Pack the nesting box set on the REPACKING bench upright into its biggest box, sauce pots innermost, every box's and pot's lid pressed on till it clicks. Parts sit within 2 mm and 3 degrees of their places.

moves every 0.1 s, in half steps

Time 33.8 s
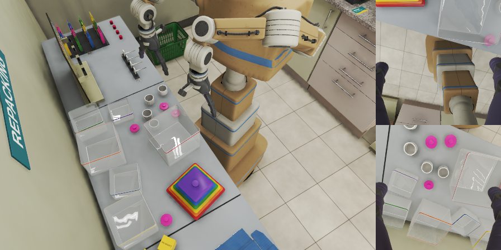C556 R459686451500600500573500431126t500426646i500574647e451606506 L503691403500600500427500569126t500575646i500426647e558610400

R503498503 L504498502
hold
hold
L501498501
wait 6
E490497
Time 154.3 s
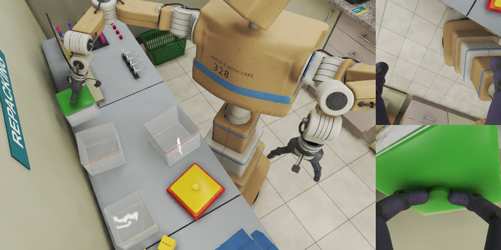C556 R372713431453588497505499400021t500481631i500519631e418642483 L575691338500600500415500553126t500575646i500426647e629609345

R556488446500468500500
R558494446500466500500
R557496445500464500500
R555496444500464500500
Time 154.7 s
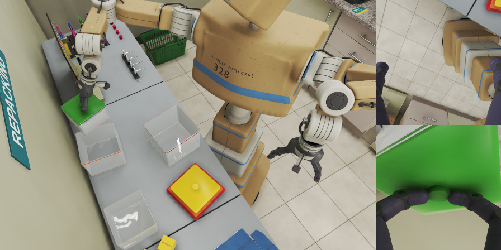C556 R384712419455588485531499405021t500481631i500519631e418640481 L575691338500600500415500553126t500575646i500426647e629609345

R555496444500464500500
R552494440498464499500
R546494439498464499500
R543494437500464500500e502488464
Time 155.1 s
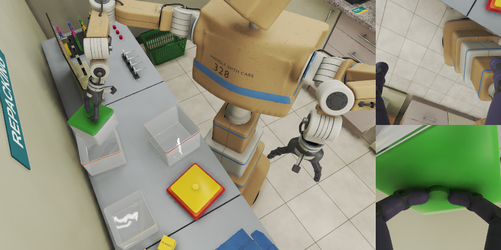C556 R394713405461588473556499417021t500481631i500519631e418640475 L575691338500600500415500553126t500575646i500426647e629609345

R538496437500466500500e502492460
R536494433498464499500t500523482
R532494431498464499500
R526494430500464500500
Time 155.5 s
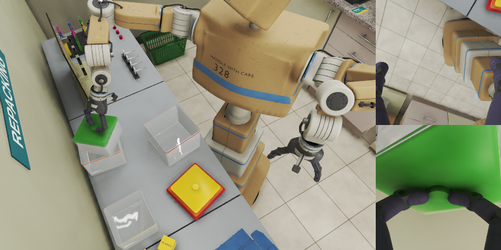C556 R402713389470588464576499435021t500481631i500519631e418638467 L575691338500600500415500553126t500575646i500426647e629609345

R523494428500464500500
R521494427498464499500
R518496427498466499500
R517494425497464501500
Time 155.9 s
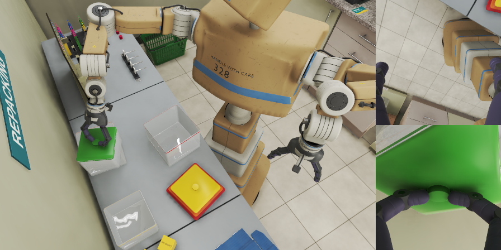C556 R406713373482588457591498458021t500481631i500519631e420639456 L575691338500600500415500553126t500575646i500426647e629609345

R517494429499466502500
R515494437499470502500
R513494452500478500500
R509494468498486499500
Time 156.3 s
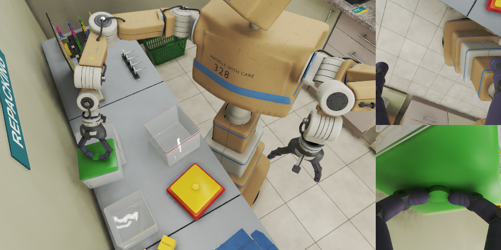C556 R410713358491588454598499479021t500481631i500519631e424639444 L575691338500600500415500553126t500575646i500426647e629609345

R505494487
R503496499499498502500
hold
hold
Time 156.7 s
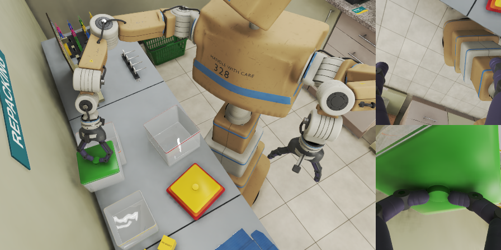C556 R410713356493588453598499483021t500481631i500519631e425640443 L575691338500600500415500553126t500575646i500426647e629609345

hold
hold
R502494505
R501496507
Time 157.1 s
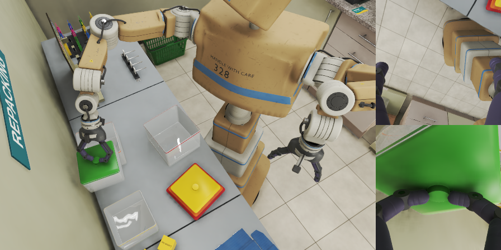C556 R410713356493588453598499482021t500481631i500519631e425640443 L575691338500600500415500553126t500575646i500426647e629609345

hold
hold
hold
B502503505
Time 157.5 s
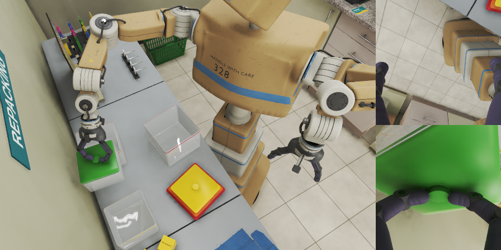C556 R410713356493588453598499482021t500481631i500519631e424640443 L576691338500600500415500553126t500575646i500426647e629609345

B507511519
B513522536
R510494492 B517530547
B518531549
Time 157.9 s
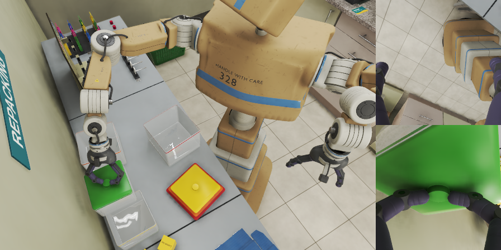C556 R426713330498588453600499494021t500481631i500519631e430640421 L593691330500600500410500543126t500575646i500426647e643610344

B515526543
B509516528
hold
hold
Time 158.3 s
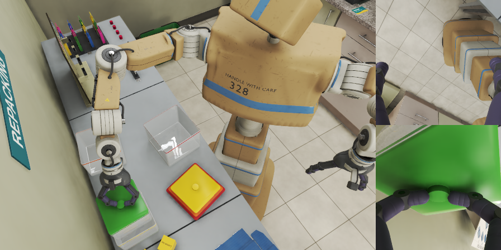C556 R437713316501588453600499500021t500481631i500519631e435640405 L604691329500600500407500536126t500575646i500426647e655609345

hold
hold
hold
Rt500523481i500465473
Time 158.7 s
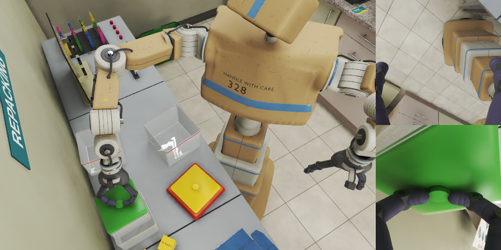C556 R437713316501588453600499501021t500481631i500519631e436640404 L603691328500600500407500536126t500575646i500426647e654609345

hold
hold
hold
hold
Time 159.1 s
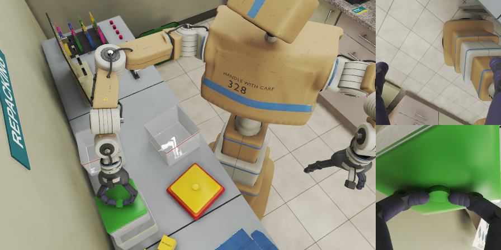C556 R437713317501588452600499500021t500482630i500519631e436640404 L603691329500600500407500537126t500575646i500426647e654609345

hold
hold
hold
R502484504
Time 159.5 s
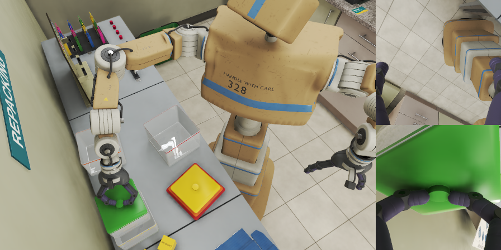C556 R437713317501588453600499500021t500482630i500519632e436640404 L603691328500600500407500537126t500575646i500426647e654609345

R502478501
R503498500497500500500
R503524497494500501500
R501536498
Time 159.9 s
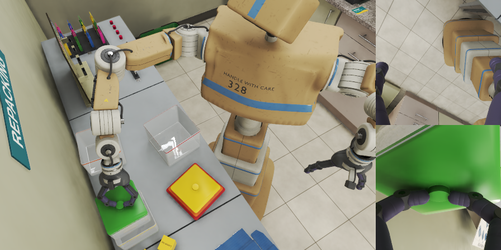C556 R437715316501587451600499500021t500482630i500519632e435641405 L603691328500600500407500537126t500575646i500426647e654609345

R502532501
R500516503
R502502504
hold
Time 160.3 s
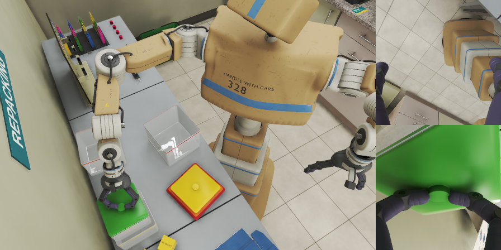C556 R437719316501587450600499500021t500482630i500519632e435644404 L603691328500600500407500537126t500575646i500426647e654609345

hold
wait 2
R503494500
hold
hold
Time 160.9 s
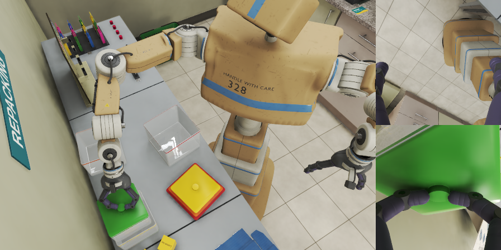C556 R437719315501587450600499500021t500482630i500519632e435644404 L603691328500600500407500537126t500575646i500426647e654609345

hold
R503508505497502500500
R503522505
R502528504
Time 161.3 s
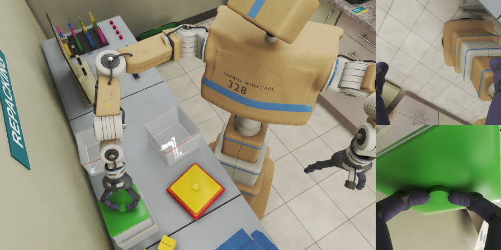C556 R437722315501586449600499500021t500482630i500519632e435646404 L603691328500600500407500537126t500575646i500426647e654609345

R500528503498500499500
R500536503
R502548504
R503552503
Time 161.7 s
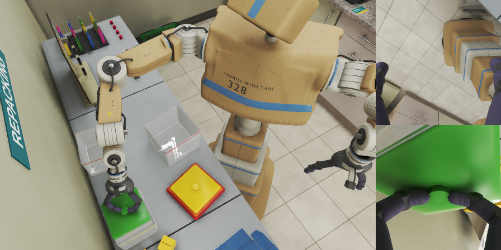C556 R437731315501586449600498500021t500482630i500519632e435651404 L603691328500600500407500537126t500575646i500426647e654609345

R503556503
R503554503
R500548503
R500538503
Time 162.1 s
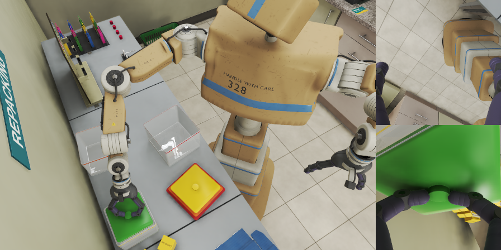C556 R437744315501586449600498500021t500482630i500519632e436659402 L603691328500600500407500537126t500575646i500426647e654609345

R502524504
R502510504
hold
hold
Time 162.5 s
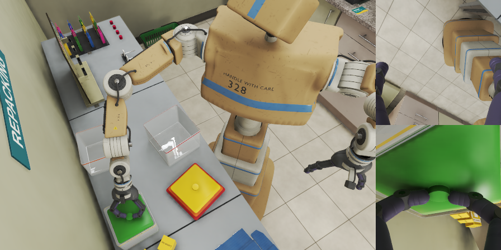C556 R437749315501586449600498500021t500482630i500519632e437662401 L603691328500600500407500537126t500575646i500426647e654609345

hold
hold
hold
R502496504t500522483i500467474
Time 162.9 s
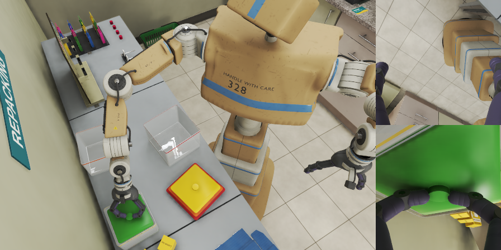C556 R437749315501586449600498500021t500482630i500519632e437662401 L603691328500600500407500537126t500575646i500426647e654609345

R502500504t500519486i500470479
R502502504t500515489i500475484
Rt500512492i500480489
R500498503t500510493i500483491
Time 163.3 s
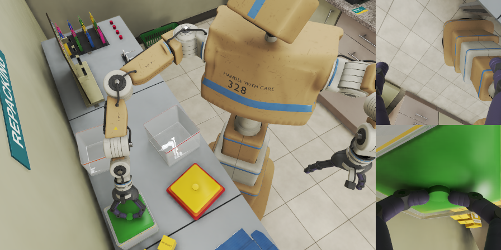C556 R437749315501586449600498500021t500481630i500519632e437662401 L603691328500600500407500537126t500575646i500426647e654609345

Rt500509494i500485492
hold
hold
R502492504t500515490i500476484e504494493
R502488504t500522484i500467474e503490490
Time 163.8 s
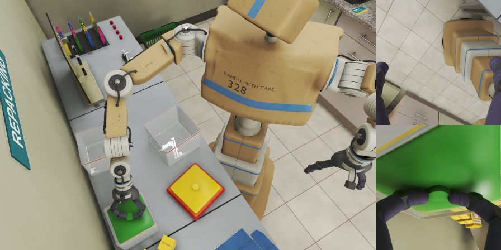C556 R437749316501586449600498500021t500481630i500519631e437662401 L603691328500600500407500537126t500575646i500426647e654609345

R500488503499498502500t500523483i500466472
Rt500524482i500464471
R501498506500498500500
R502502504
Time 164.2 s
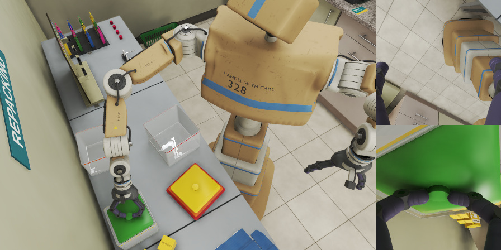C556 R437749316502586449600499501021t500481631i500519632e437661401 L603691328500600500407500537126t500575646i500426647e654609345

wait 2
R502498501t500519487i500470480
R502496501t500507496i500488495
Rt500499500i500501500
R500492503t500497500i500503500
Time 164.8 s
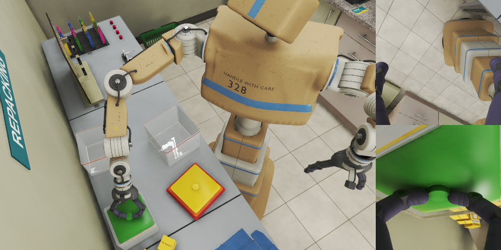C556 R437749316502586449600499501023t500480631i500519632e437661401 L603691328500600500407500537126t500575646i500426647e654609345

R500490503t500495500i500505500
R500490503i500504499
R502492504i500502499
Rt500500499
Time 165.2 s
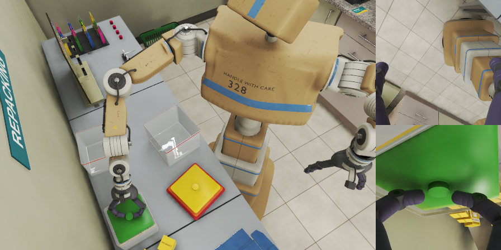C556 R437748316502586449600499501030t500476630i500523631e437660401 L603691328500600500407500537126t500575646i500426647e654609345

hold
Rt500501500
R502494501t500496500i500504499
R503482503
R508470506
R524472515502504501500
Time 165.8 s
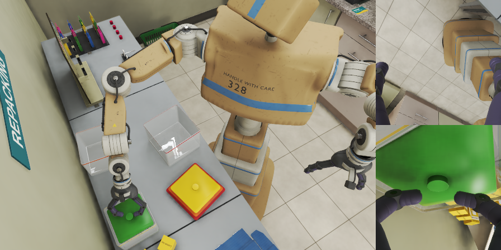C556 R438745316502586449600499501037t500473630i500526630e436658402 L603691328500600500407500537126t500575646i500426647e654609345

R545480524504506501500
R567492535507508501500
R581504544508510499500
R588506548508512499500
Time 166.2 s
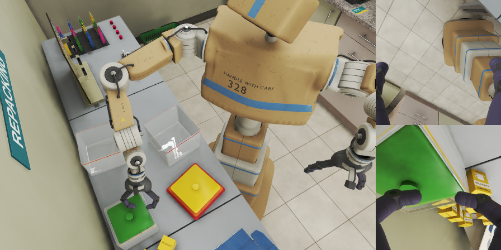C556 R451743323498588453600499495038t500472630i500527630e435656403 L603691328500600500407500537126t500575646i500426647e654609345

R591506547508512499500e518498476
R588508548508510499500e523498470
R590508549508510499500e534504463
R588508548508512499500e539504457
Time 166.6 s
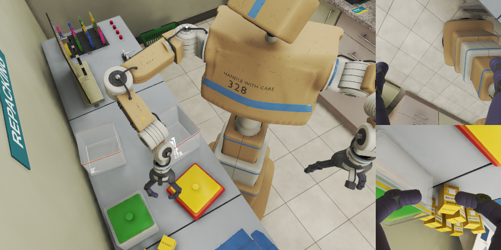C556 R470746334494591458599500486038t500472630i500527630e440656397 L603691328500600500407500537126t500575646i500426647e654609345

R590508549508512499500
R591508550508512499500
R588510548508512499500
R576522540507510498500
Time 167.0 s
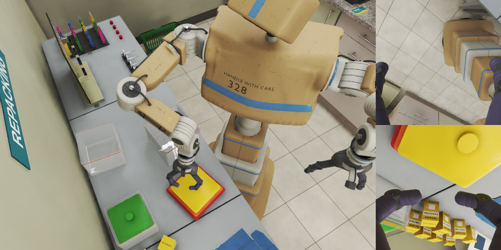C556 R490748344491593464597500478038t500472630i500527630e452658387 L603691328500600500407500537126t500575646i500426647e654609345

R560532532506508499500
R535536521
R512530510501502498500
R503518505
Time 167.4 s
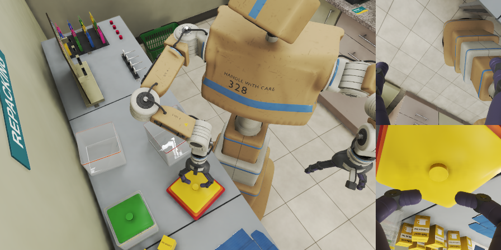C556 R499756348490594467596501474038t500472630i500527630e459665383 L604691328500600500407500537126t500575646i500426647e654609345

hold
hold
hold
R499506504
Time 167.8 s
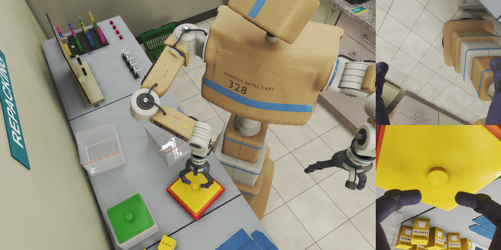C556 R499757348491594467596500474038t500472630i500527630e459665383 L604691328500600500407500537126t500575646i500426647e654609345

R498518506
R499524504
R497526503500498500500
R499522504
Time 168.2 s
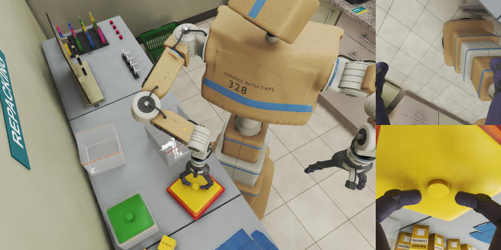C556 R498763349491594467597500475038t500472630i500527630e459669384 L603691328500600500407500537126t500575646i500426647e654609345

R499516502
hold
R499500504
Ri500500501
hold
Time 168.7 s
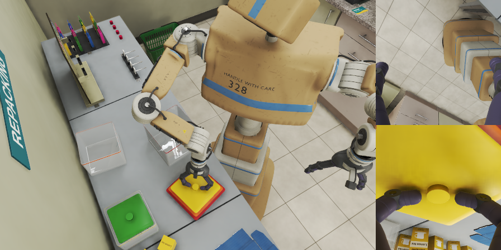C556 R498764349491594467597500475038t500472630i500527630e459671384 L604691328500600500407500537126t500575646i500426647e654609345

Rt500507501i500496501
Rt500506500
Ri500495500
Rt500502500i500495500
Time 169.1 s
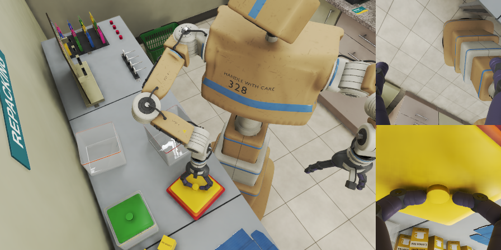C556 R498764349491594467597500475029t500478630i500523630e459671384 L604691328500600500407500537126t500575646i500426647e654609345

Ri500495500
Rt500502500i500495500
Rt500503500i500496500
Rt500502498i500493497
Rt500511493i500480488
Rt500519487i500470478
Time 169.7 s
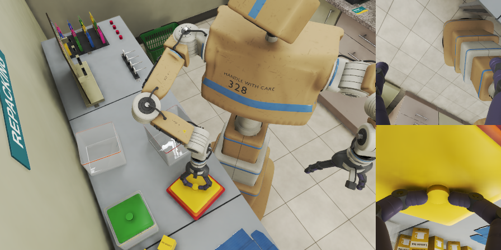C556 R498764349491594467597500475022t500480629i500518629e459671384 L603691328500600500407500537126t500575646i500426647e654609345

R499494502t500517490i500474483
R499480502t500515492i500477487e501482496
R497462500t500511494i500482491
R488438495500502500500i500483492
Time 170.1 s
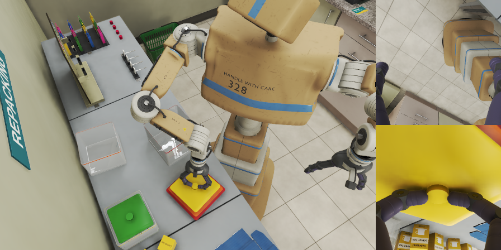C556 R498760349491594467597500475021t500480630i500518630e459667383 L603691328500600500407500537126t500575646i500426647e654609345

R473422488500504500500t500511494
R448426475500506500500t500512494i500482490
R427440462500510500500t500515492i500478487
R414456454500512500500t500517490i500475484
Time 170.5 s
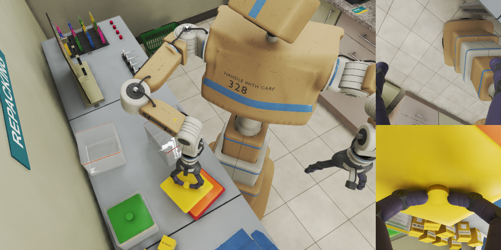C556 R488746343490594467595500470021t500480630i500518630e452657387 L604691328500600500407500537126t500575646i500426647e654609345

R408468451500512500500t500519488i500472481
R409474453500510500500t500521486i500470477e475478521
R406474450499512502500t500523484i500467474
R409476453499512502500t500521486i500469477
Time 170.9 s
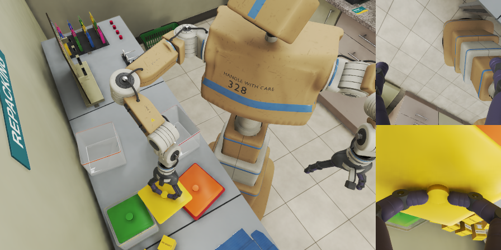C556 R467740332487594469592500462021t500480630i500518630e445652392 L603691328500600500407500537126t500575646i500426647e654609345

R409476453499512502500i500470478
R409474453497512500500t500517489i500474483
R409476453499512502500t500519488i500472481
R421490460499510502500t500521486i500470478
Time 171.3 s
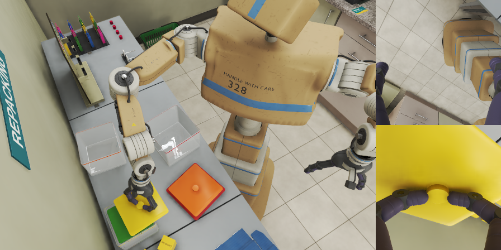C556 R446735321484594470588500453021t500480630i500518630e446651391 L603691328500600500407500537126t500575646i500426647e654609345

R436504467499508502500t500523484i500467474
R460520479499506502500
R485528493
R497518500
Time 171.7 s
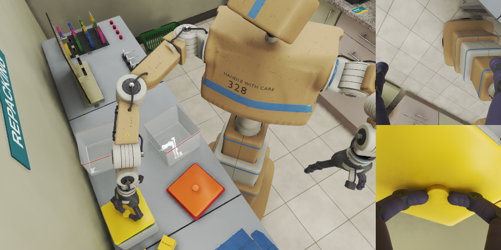C556 R437739315483594471586500450021t500480630i500518630e450655387 L603691328500600500407500537126t500575646i500426647e654609345

Rt500520486i500470479
R502498504t500517489i500475484
Rt500513492i500480488
Rt500511494i500483491
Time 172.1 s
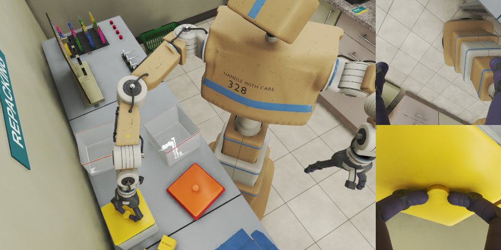C556 R437740315482594470586500450021t500480630i500518630e451656387 L603691328500600500407500537126t500575646i500426647e654609345

hold
R501498506
hold
hold
hold
